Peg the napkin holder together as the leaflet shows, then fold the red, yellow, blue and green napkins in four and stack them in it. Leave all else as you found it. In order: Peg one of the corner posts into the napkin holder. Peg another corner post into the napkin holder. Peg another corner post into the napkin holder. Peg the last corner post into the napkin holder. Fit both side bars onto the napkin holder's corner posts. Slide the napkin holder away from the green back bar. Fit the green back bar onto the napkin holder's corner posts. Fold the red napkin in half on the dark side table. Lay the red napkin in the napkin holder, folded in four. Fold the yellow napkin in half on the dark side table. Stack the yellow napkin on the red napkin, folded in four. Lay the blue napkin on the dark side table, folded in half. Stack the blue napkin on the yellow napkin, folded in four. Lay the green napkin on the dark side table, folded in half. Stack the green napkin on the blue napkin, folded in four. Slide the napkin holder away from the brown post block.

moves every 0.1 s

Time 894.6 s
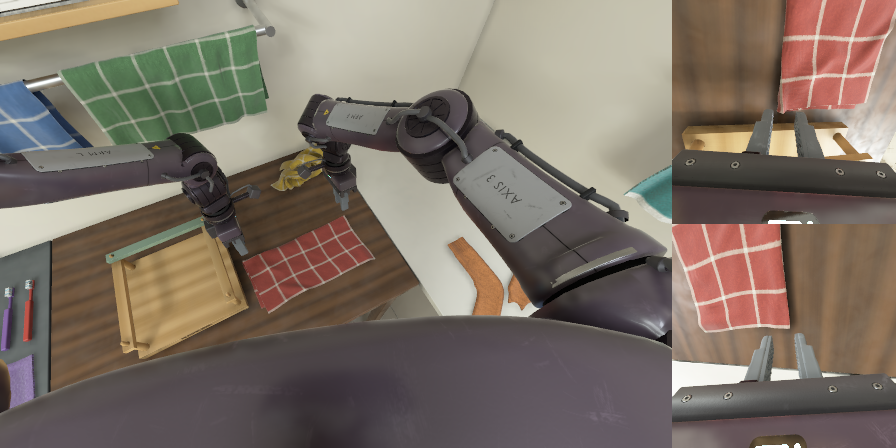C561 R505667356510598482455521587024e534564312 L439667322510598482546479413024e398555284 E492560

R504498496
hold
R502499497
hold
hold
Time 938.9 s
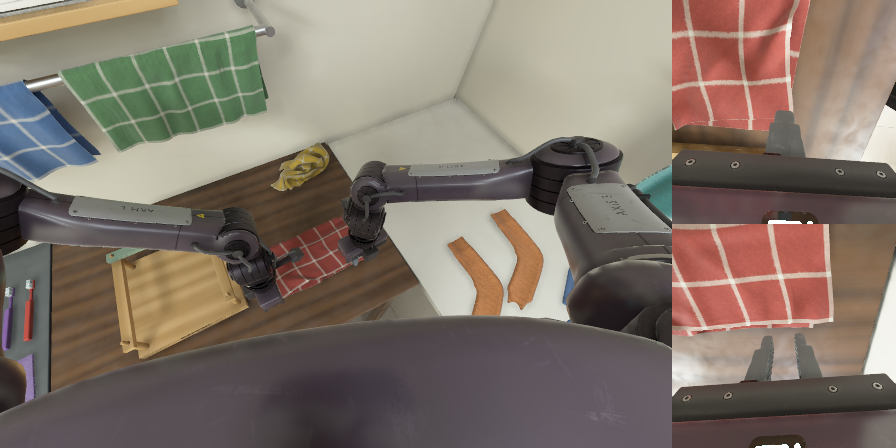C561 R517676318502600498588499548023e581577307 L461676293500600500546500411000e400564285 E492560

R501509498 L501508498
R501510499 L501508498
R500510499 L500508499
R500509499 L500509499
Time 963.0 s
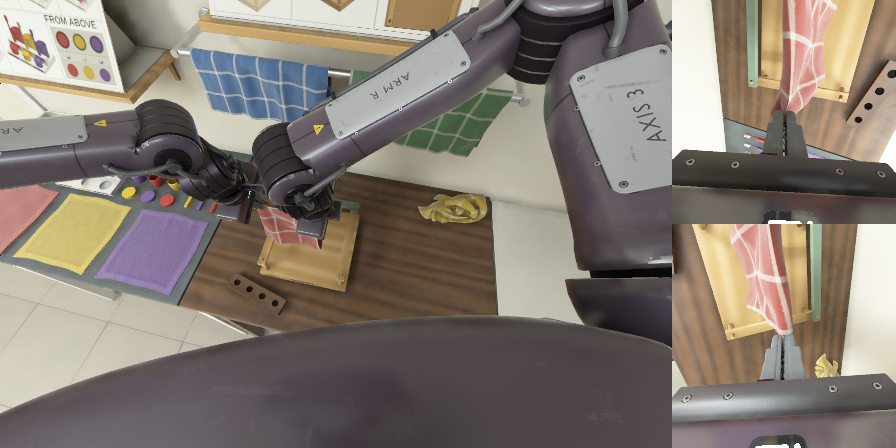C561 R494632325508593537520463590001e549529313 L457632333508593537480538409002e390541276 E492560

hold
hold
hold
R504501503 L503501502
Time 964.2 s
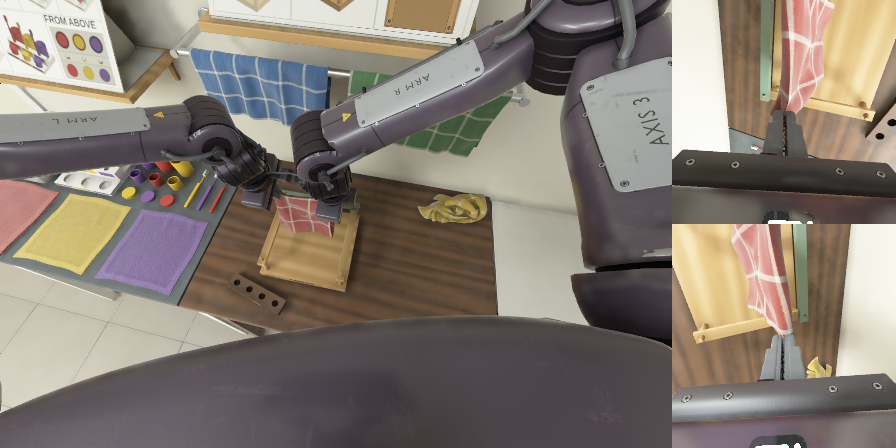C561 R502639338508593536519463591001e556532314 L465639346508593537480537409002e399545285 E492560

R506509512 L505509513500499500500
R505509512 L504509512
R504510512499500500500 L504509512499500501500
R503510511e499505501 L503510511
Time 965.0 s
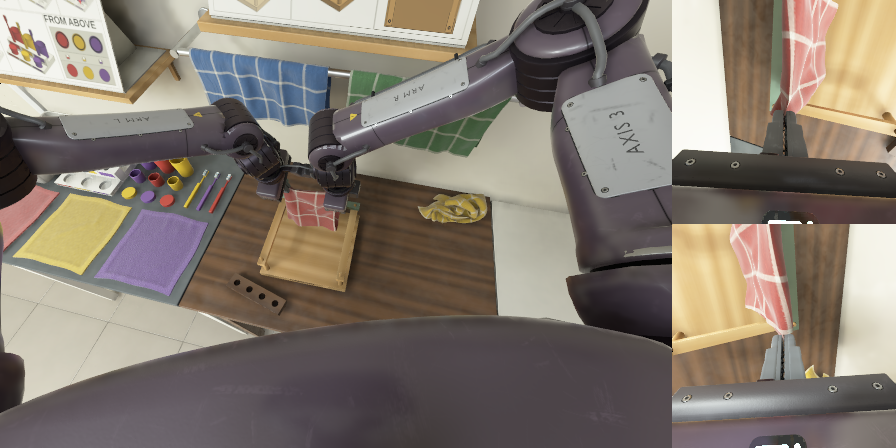C561 R505649350508593535519464591001e557538315 L468649358507593535480535409002e409551292 E492560

R503509512e502514502 L503509511
R503510512e504518502 L503509511
R504510511500500501500 L503509511
R503507508 L502507509
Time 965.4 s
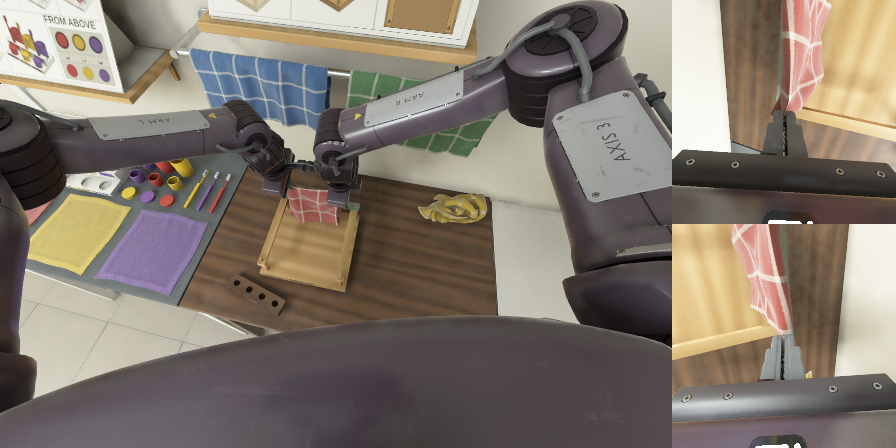C561 R506653355507594534520465592001e559544315 L469653363507594534480535408002e414553294 E492560

R502504504 L501504505500500500500
R501501501
L500500499
hold
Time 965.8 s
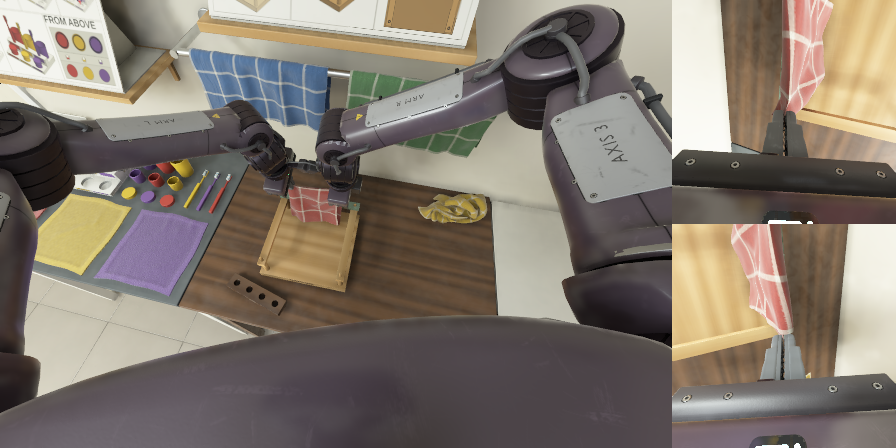C561 R506654356507594534520465592001e559545316 L469654364508594534480535408002e415554294 E492560

hold
hold
hold
hold
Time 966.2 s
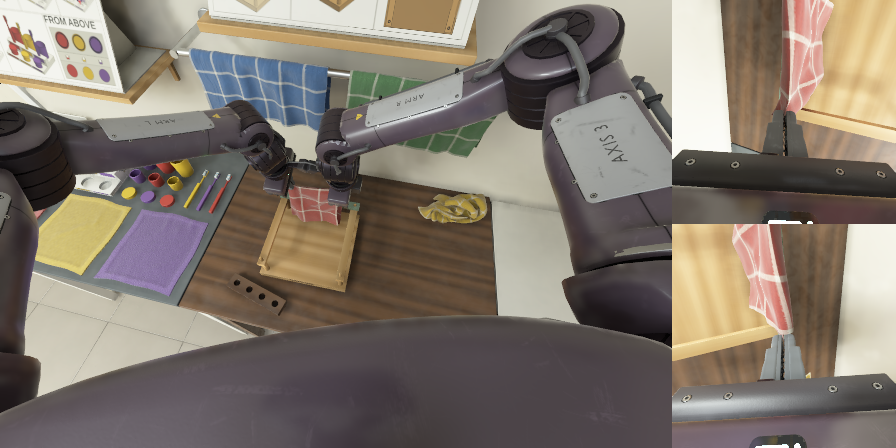C561 R506654356507594534520465592001e559545316 L469654364508594534480535408002e415555294 E492560

R499499499 L499499499
hold
hold
hold
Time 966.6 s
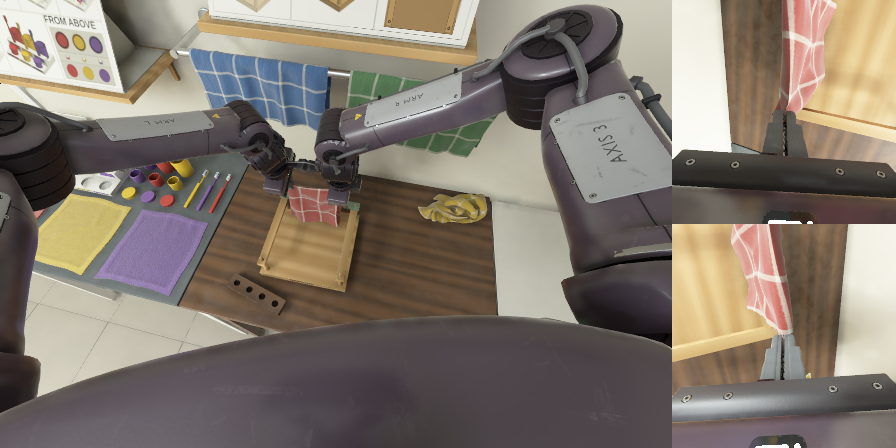C561 R506654356507594534520465592001e559545316 L469654364508594534480535408002e415555294 E492560

hold
hold
hold
hold
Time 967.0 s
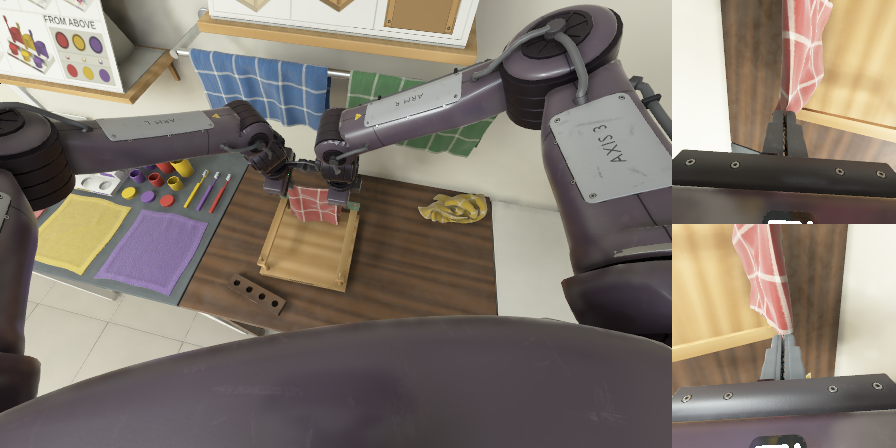C561 R506654356507594534520465592001e558545316 L469654364507594534480535408002e415555294 E492560

hold
hold
hold
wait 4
R501501500 L500500499
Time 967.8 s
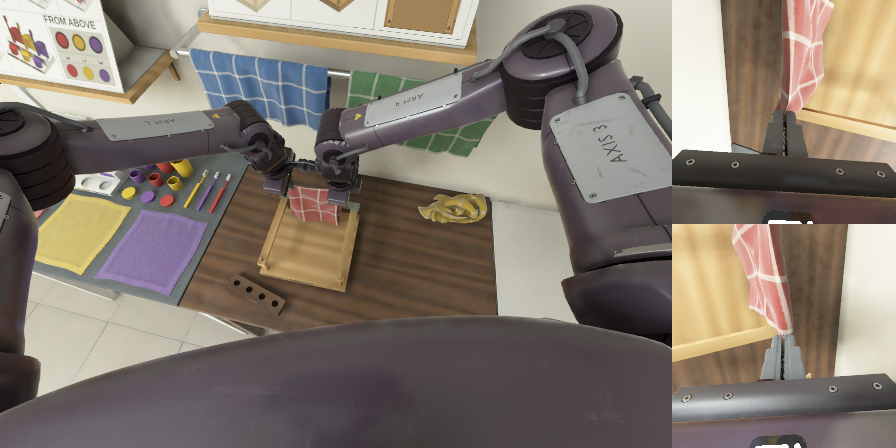C561 R506654356507594534520465592001e559545316 L469654364507594534480535408002e415555294 E492560

R501503501 L500502500
R501505501 L501505502
R501507501 L501507502
R501508499 L500507499
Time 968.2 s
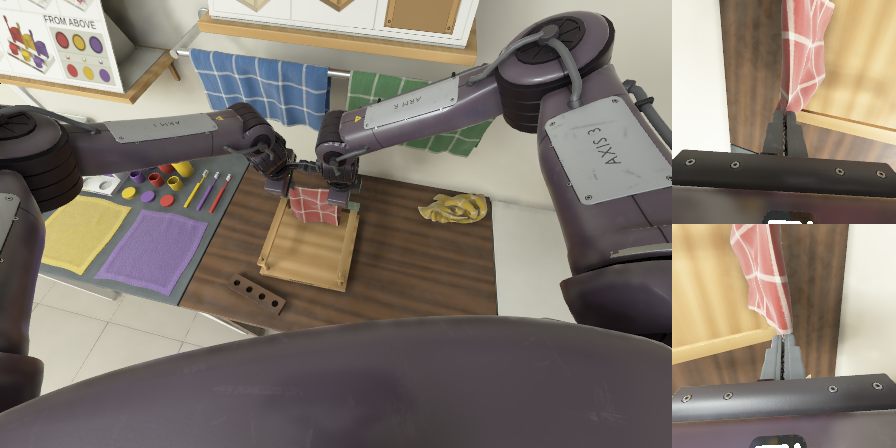C561 R506656357507594534520465592001e558546316 L469656365508594534480535408002e417556295 E492560

R500508496 L499508496
R499507493 L498508492
R499507491 L498507490
R498507489 L498506490501500500500
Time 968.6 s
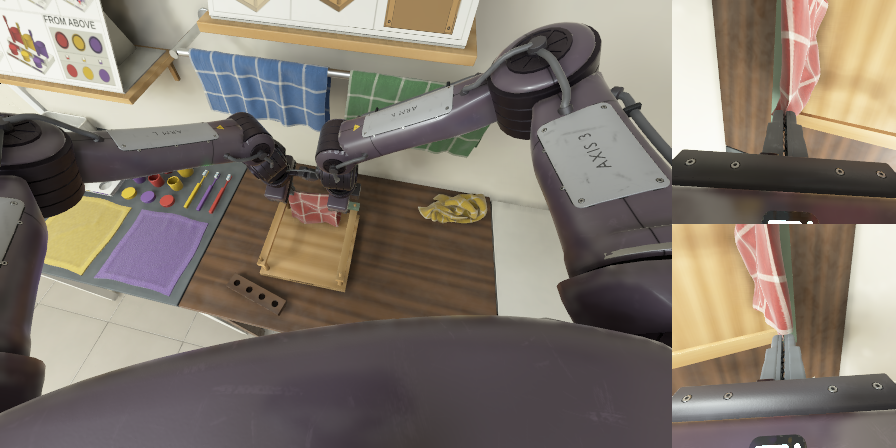C561 R505660355507594534520465592001e557549316 L469660363507594534480535408002e415558294 E492560

R498507488501500499500 L498507489502500500500
R498506488502500499500 L498507488502500500500
R498506489502500499500 L497506488502500500500
R498507489502500500500e501513500 L498506489502500499500
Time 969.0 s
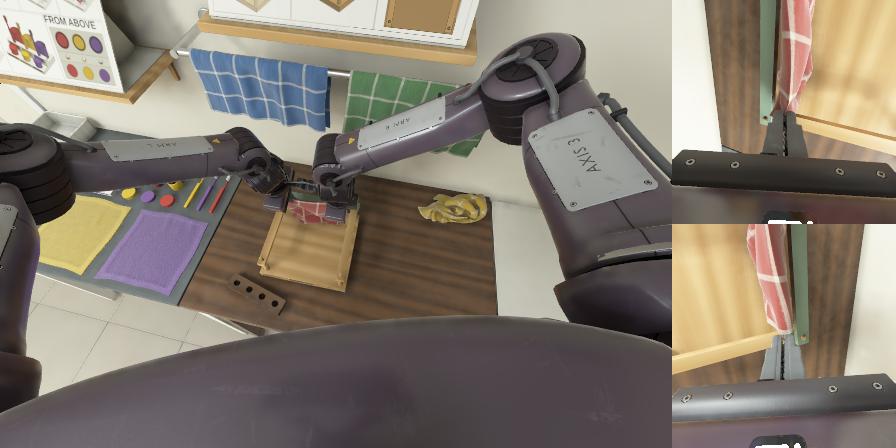C561 R504664351508593536519463591001e556551316 L468664358508593536480537409002e412559293 E492560

R499507488502500500500e503514500 L498507489502500499500
R500507488503500499500 L499507489502500500500e497503498
R498507488 L498507489502500500500e497502498
R498508489502500499500 L497508488502500500500e496504497
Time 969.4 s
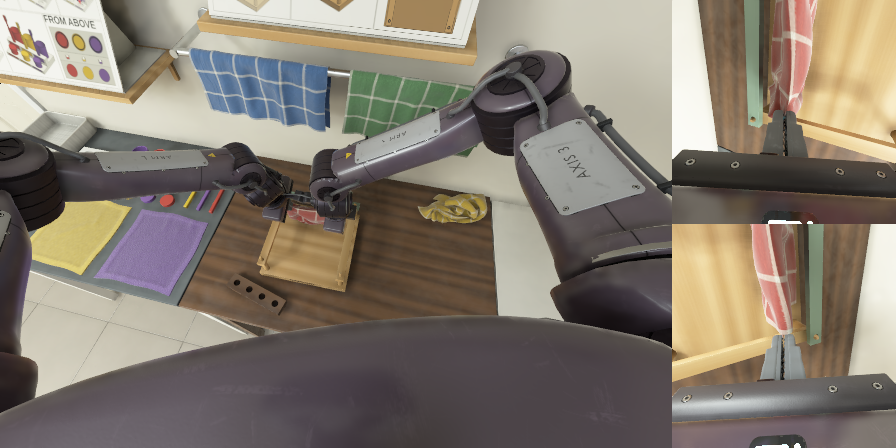C561 R503667346508592539519460590001e555555316 L467667354509592539481540410002e409560291 E492560

R498509489502500499500 L497509488502500500500e494505496
R498509489503500500500 L498508489503499499500e496505497
R499508489 L498508489e495506496
R499508488502500500500 L498508489502500500500e495506496
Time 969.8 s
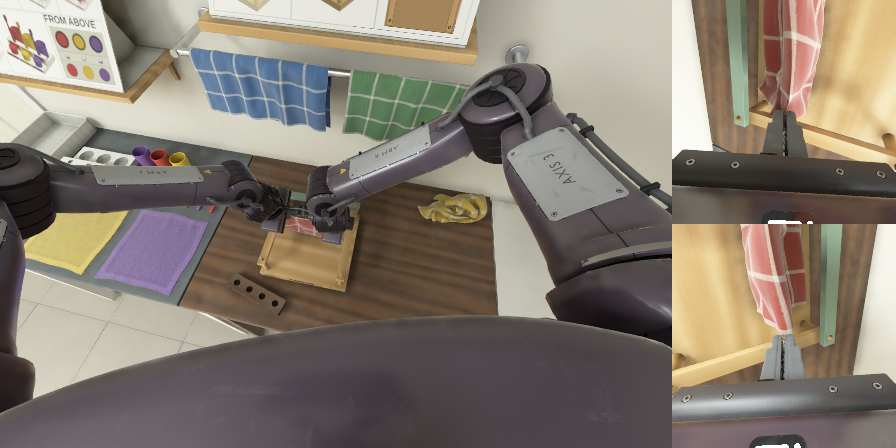C561 R503671342509590542519457588001e553559316 L466671349509590542482543412002e406563289 E492560

R498508488502500499500 L499508488503500500500e496507496
R498509488503500499500 L498509488503500500500e497506497
R499509489 L498509489502500499500
R499508489502500500500e499515497 L498509489502500499500
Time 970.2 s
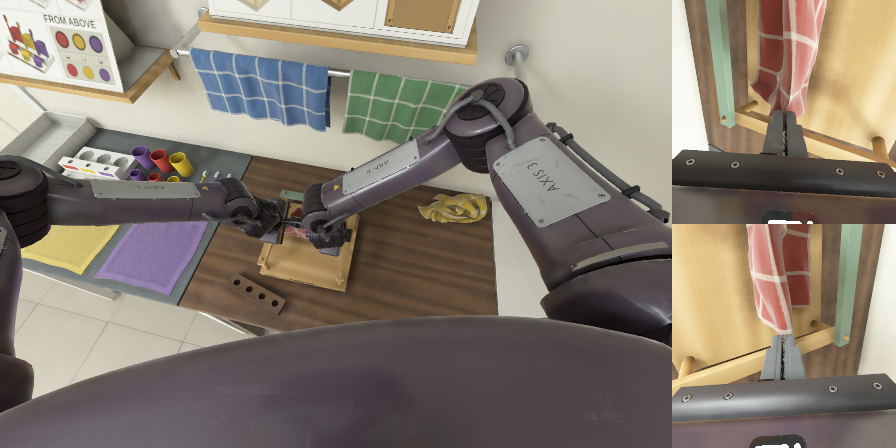C561 R502675337510589545519454587001e550562315 L465675345510589545482546413002e404565288 E492560

R499508490502500499500e502520496 L499508490502500500500
R499509490502500499500 L499509489502500500500
R499509489502500500500 L498509489502500500500e495512493
R498509489502500500500 L498509489502500499500e492514490
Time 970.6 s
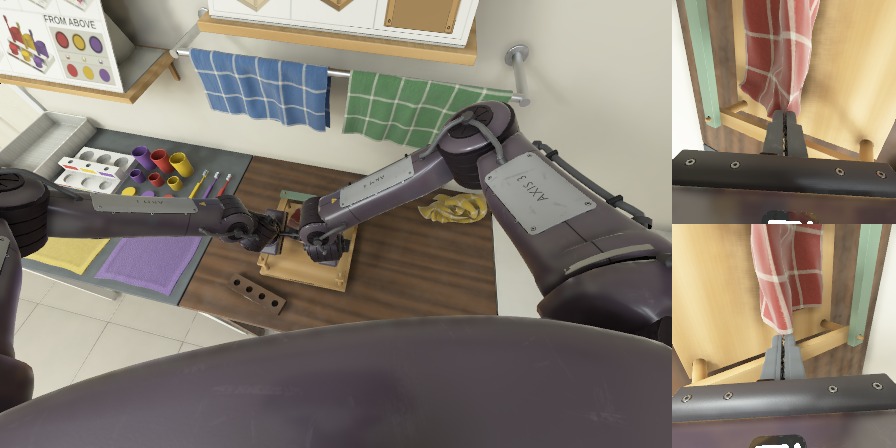C561 R501679333510587548518451585001e549569313 L464679340510587548482549415002e402568285 E492560

R498510489502500500500 L498509489502500499500e495512492
R499509489502500500500 L498509489502500500500
R499509489502500499500 L499509490502500500500
R499509490502500499500 L499510490502500500500e497510494
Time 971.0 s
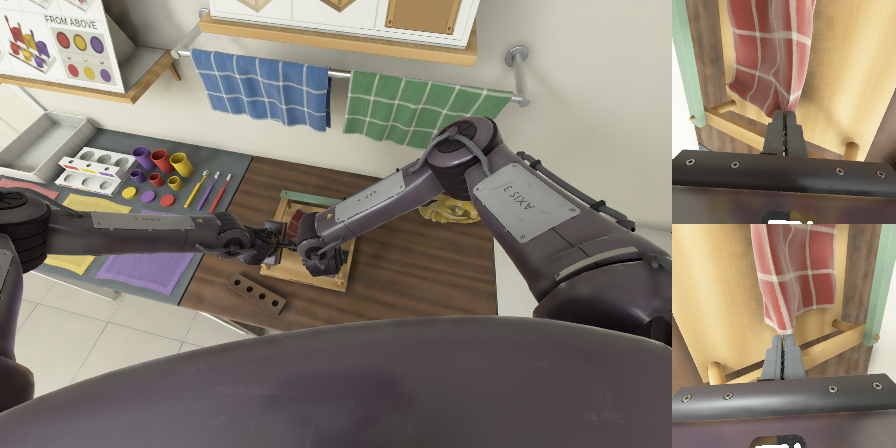C561 R500683329511586550518449584001e546574312 L463683337511586550482551416002e401572283 E492560

R499509489502500500500 L499509490502500500500e494513490
R499508490 L499508490502500499500
R499508491501500500500e499512495 L498507491
R499508492e502514495 L498507491501500500500
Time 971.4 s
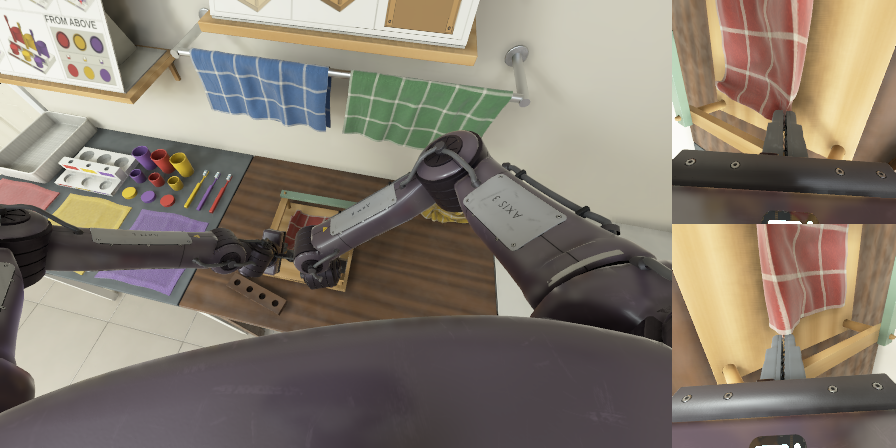C561 R499688325511585552518447583001e544579310 L462688333511585552483553417002e399576279 E492560

R500508491e502512495 L500507492e498509494
R500507492501500500500e499509495 L500508492e498511492
R499507492 L499507492501500500500e498509493
R499507491 L499507491
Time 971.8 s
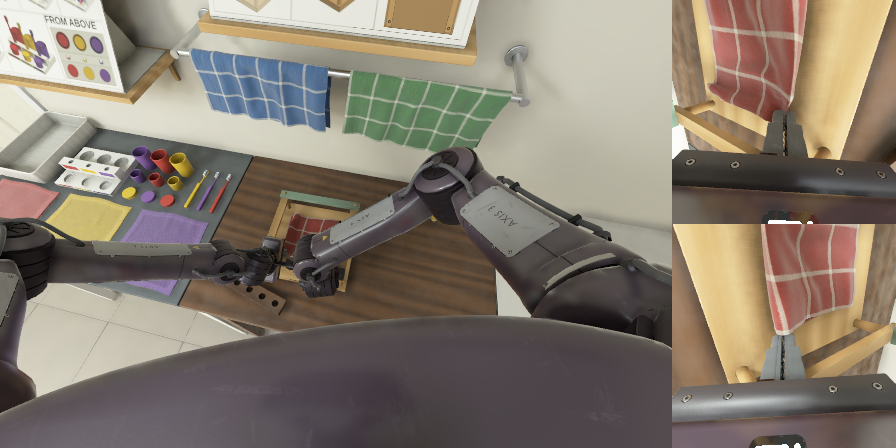C561 R498692321511584553518446582001e544583308 L461691329511584553482554418002e397580276 E492560

R500507491 L499507491
R500505494501500500500 L499505494
R500503496 L500503496
hold
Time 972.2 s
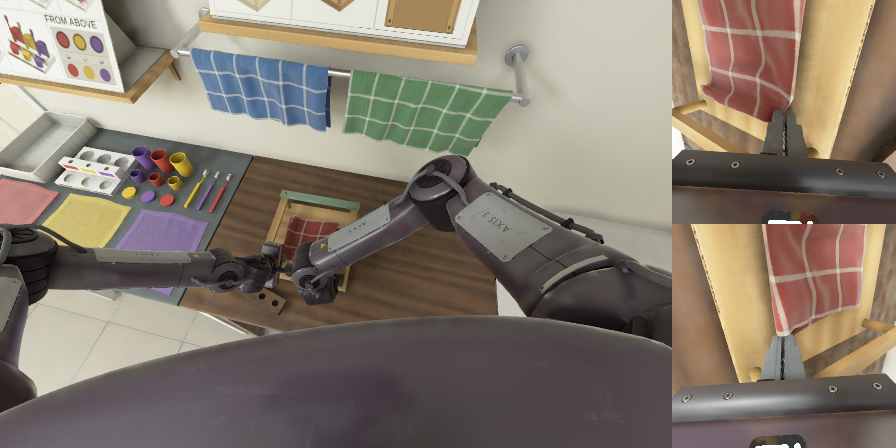C561 R498694319511584553518445582001e543586306 L461694327512584553482554418002e397581276 E492560

hold
L500500499
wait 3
R501498499500500500522 L501498499501500500522
R501497499 L501496499
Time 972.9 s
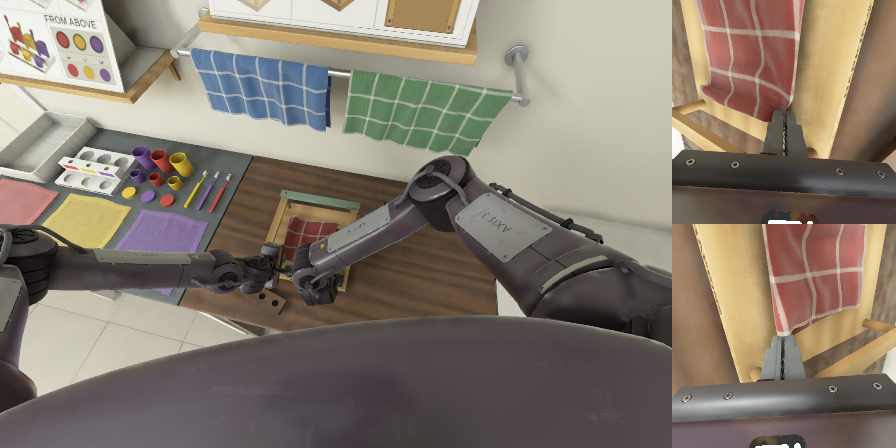C561 R498694319511584553518446582001e543586306 L461694327512584553482555418002e397581275 E492560

R501497499
R501498499 L501498500
hold
R501499498 L501498499
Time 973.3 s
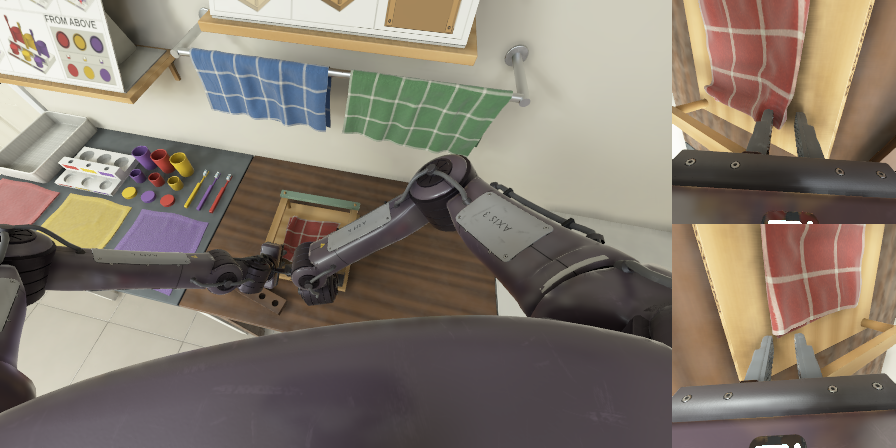C561 R498693319511584553518446582023e543585307 L461693327512584554483555418024e397581275 E492560

R500498494 L500498494
R499498490 L499498490e495503493
R498496487 L498497487e491504488
R498493486 L498493486e491501490
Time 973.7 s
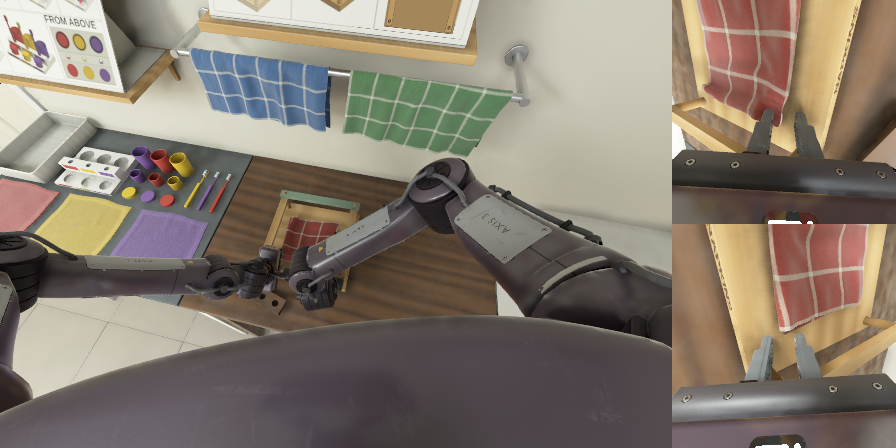C561 R497692315511584553518446582023e542587306 L460692323512584554483555418024e394582272 E492560

R498487488 L498486488
R499480491 L499479490
R500472495e501492504 L500473495
R501468498e500487507 L501468498
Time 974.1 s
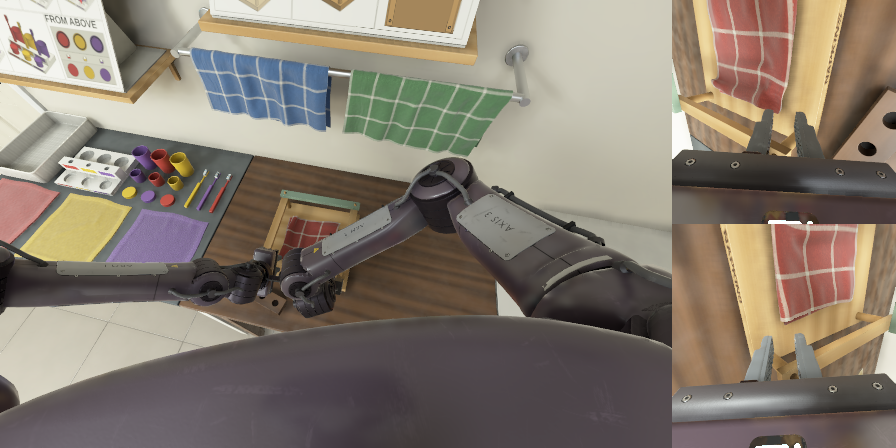C561 R496684312511584553518446582023e543586307 L459684319512584554482555418024e389577269 E492560

R502466500e496479509 L502466500
R501467501e489468512 L501467501
R501474501e486467510 L501473502
R502482501e489475506 L501482502
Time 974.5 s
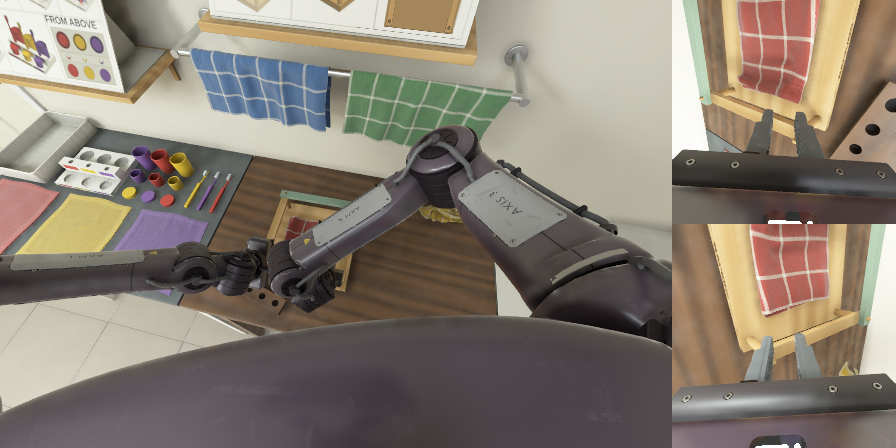C561 R496671312511584553518446582023e539574311 L459670320512584554483555418024e385571266 E492560

R502490501e495486503 L502490501
hold
hold
L501500499
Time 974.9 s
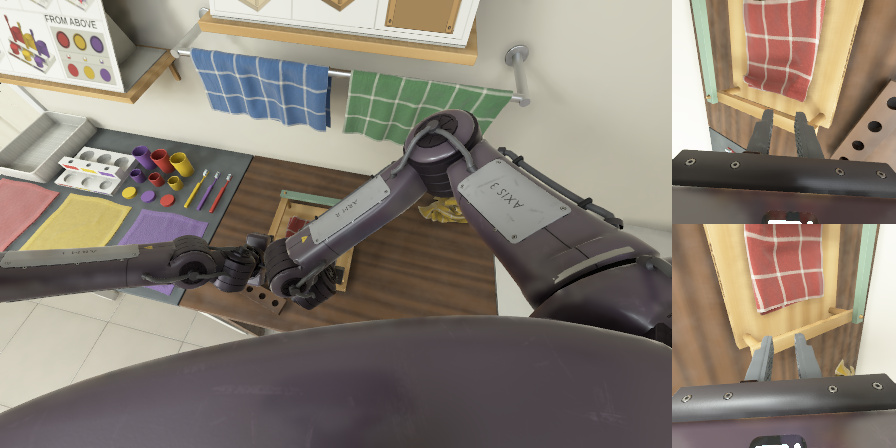C561 R497668313511584553518446582023e538570312 L459668320512584554483555418024e384570266 E492560

hold
hold
B501500497
B502500489
B505500477
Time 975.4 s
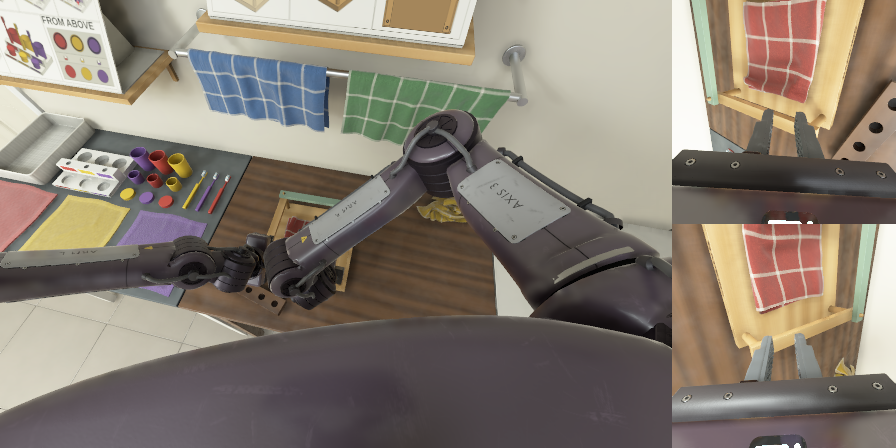C561 R497668313511584553518445582023e538570312 L459668321512584554483555418024e385570266 E492560

B507500465
B510499454
B512499444
B513499437
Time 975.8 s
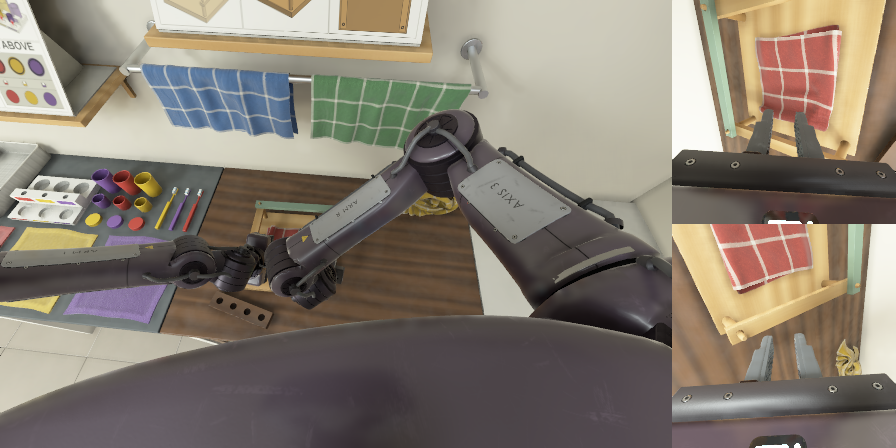C561 R497668313511584553518445582023e541570312 L460668321512584554483555418024e386570270 E492560

B514499431
B515499427
B515499425
B515499424
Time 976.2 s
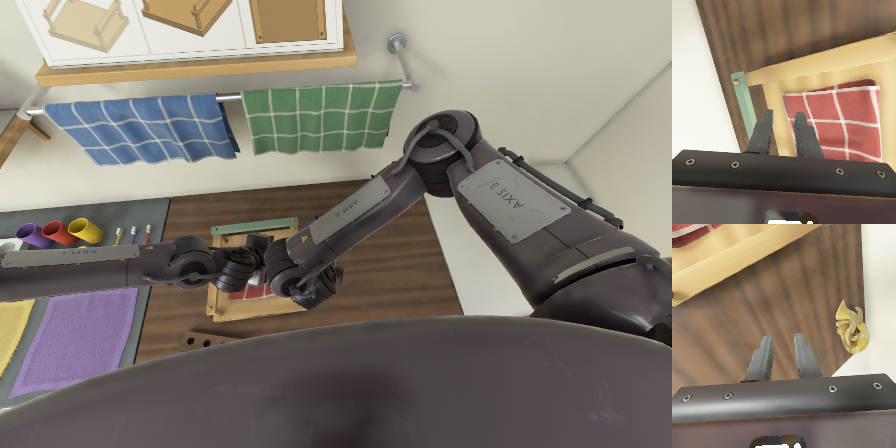C561 R497668313511584553518446582023e538570312 L460668320512584554483555418024e385570266 E492560

B515499426
B515499431
R501499498 B514499437
B512499444
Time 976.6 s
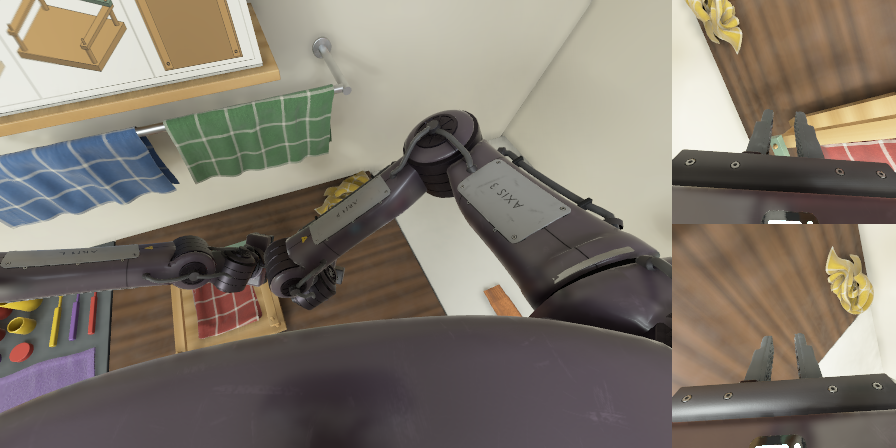C561 R497668312511584553518446582023e538570311 L459668320512584554482555418024e384570266 E492560

B509499453
B507499464
B505500476
B503500488
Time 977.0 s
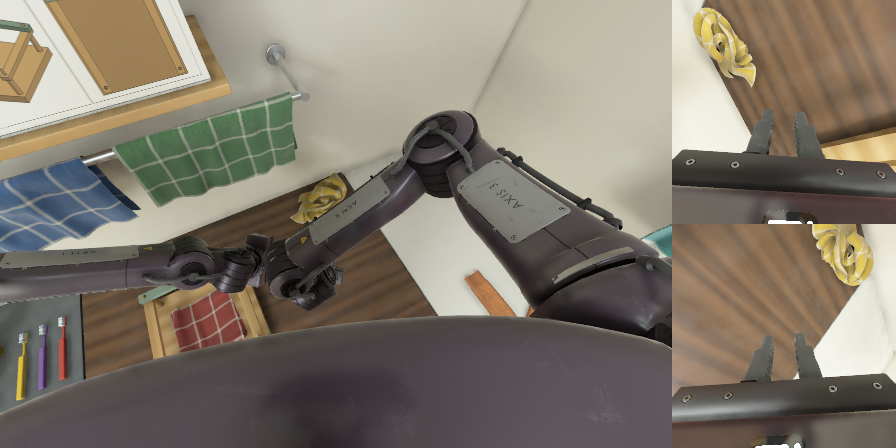C561 R496668312511584553518446582023e538570311 L459668320512584554482555418024e384570266 E492560

hold
hold
hold
hold
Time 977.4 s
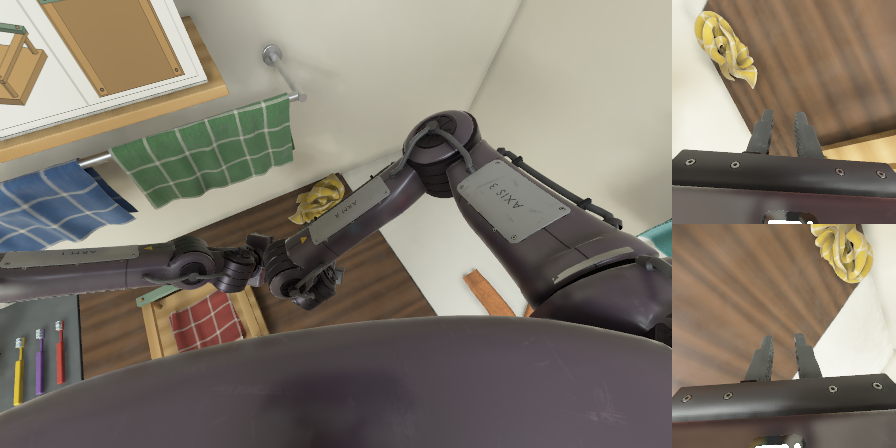C561 R496668312511584553518445582023e538570312 L459668320512584554483555418024e384570266 E492560

hold
R501500499 L501500499
R501505499e501505500 L501505499e500506501
R501513499e501513500 L501513499e500514501
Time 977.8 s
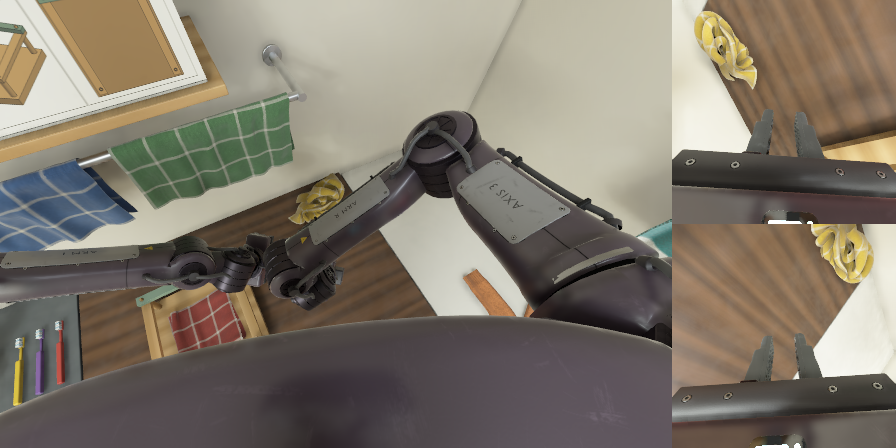C561 R496668312511584553518446582023e538570311 L459668320512584554482555418024e384570266 E492560

R501520499e501520500 L501520499e501520501
R501524499e501523500 L501524500e502522501
R501523499e501522500 L501523499e502522501
R501520499e501520500 L501520499e501520501
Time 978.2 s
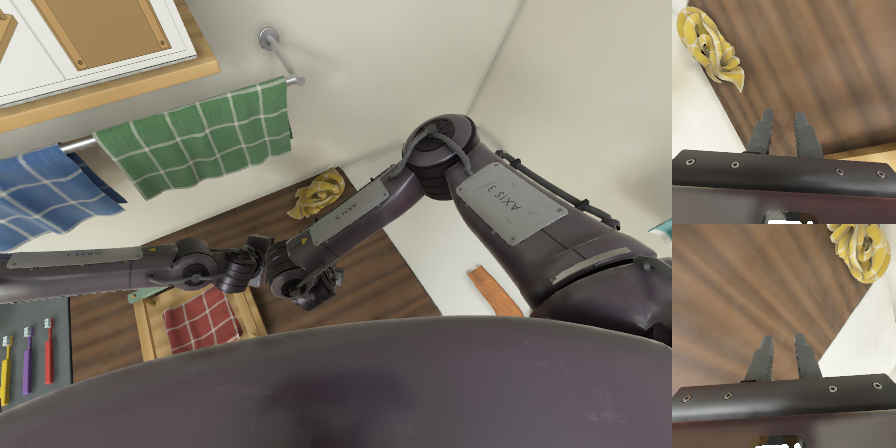C561 R497670312511584553518446582023e538573311 L459670320512584554483555418024e385572266 E492560

R501518499e501518501 L501518499e500519501
R501513499e501516502 L501513499e499518500
R501505499e501509502 L501505499e498510499
R501500499
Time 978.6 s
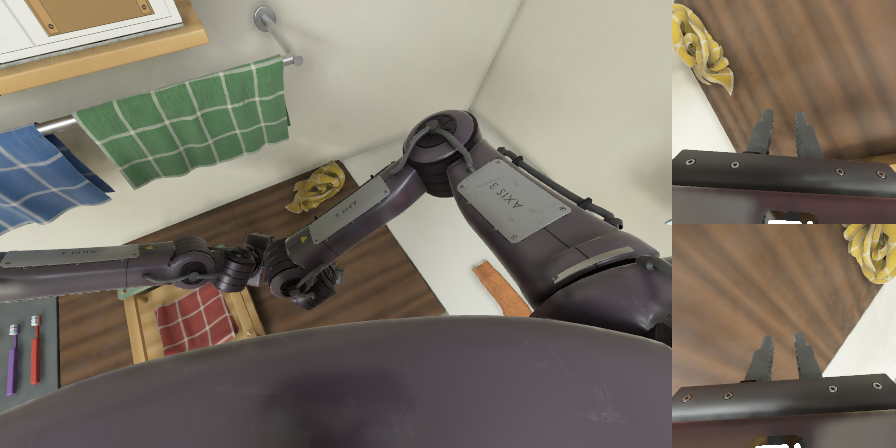C561 R497668312511584553518446582023e538570312 L459668320512584554483555418024e384570266 E492560

L501499499
hold
hold
R507498501498498500500e507488505
